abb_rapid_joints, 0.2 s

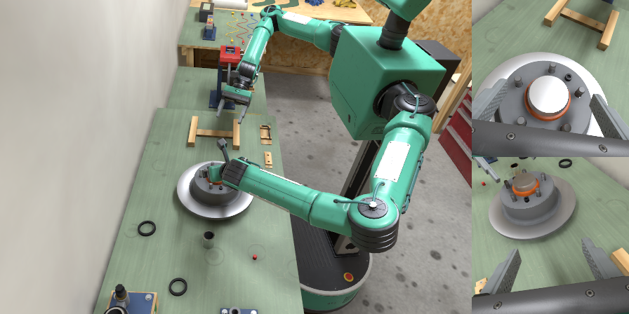R joints 80 61 -102 124 -117 21 11, 527 -122 169, 39 72 -57, 88 -47 1, 80. L joints 80 54 -99 103 -59 35 -55, 594 144 148, 15 -76 -63, -98 -19 -1, 108. Torso joints 720. Base. Camera 716 949 942, -16 -73 -67, -99 14 8
T_ROB_R: MoveAbsJ [79.9,60.7,-102.4,124.0,-116.9,20.7,11.5], vmax, fine, tool0;
T_ROB_R: g_MoveTo 80.2;
T_ROB_L: MoveAbsJ [80.0,54.2,-99.1,102.6,-59.0,34.6,-55.1], vmax, fine, tool0;
T_ROB_L: g_MoveTo 108.1;
Set_torso [720.5];
Set_base [0.0,0.0,0.0];

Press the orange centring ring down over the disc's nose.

T_ROB_R: MoveAbsJ [79.8,60.7,-102.4,124.0,-117.0,20.8,11.6], vmax, fine, tool0;
T_ROB_L: MoveAbsJ [81.5,59.6,-95.3,104.8,-55.1,39.5,-57.1], vmax, fine, tool0;
T_ROB_L: g_MoveTo 109.5;
